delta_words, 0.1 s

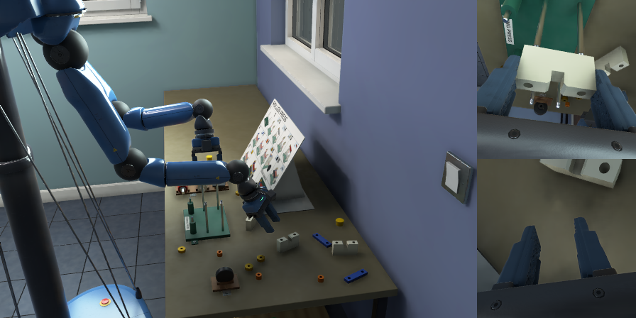R 83 812 1255, 48 88 3, -47 29 -84, 38. L -128 707 1427, 7 91 -42, 99 0 16, 74. Base. Camera 868, -1 42 91, 100 3 0

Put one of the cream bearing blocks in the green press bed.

R right 0 L down 5 tipaway 0 close 10
